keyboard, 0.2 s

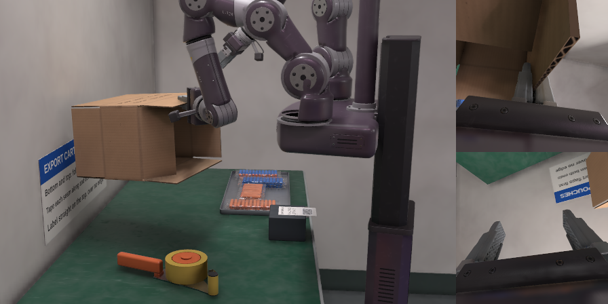R -36 167 1999, -67 70 23, -32 0 -95, 94. L -123 233 1589, -48 0 88, 0 -100 0, 7. Base. Camera 658, 0 23 97, 100 0 0

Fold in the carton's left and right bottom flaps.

R> d1 w2 L> d1 w2 x7 B 0 -1 0.0
